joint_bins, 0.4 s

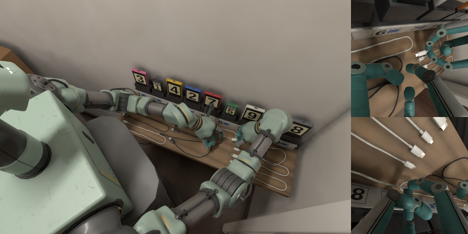R joints 50 4 -21 52 86 -132 -59, 572 -113 847, -19 27 -94, -54 77 33, 12, tips 0 28 99, 7 0 140, -8 1 141. L joints 32 15 -58 103 41 -79 -134, 516 -50 859, 53 -43 -73, 56 -47 68, 9, tips 0 0 147, 16 -9 109, -17 -10 108. Torso joints 448. Base. Camera 180 -252 1705, 25 41 -88, 80 -59 -5

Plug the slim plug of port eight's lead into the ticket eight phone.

129 125 130 126 125 125 124 0 128 128 128 128 128 128 128 128 128 128 128 128 128 128 128 128 17 128 128 128 128 128 128 128 128 128 128 128 128 128
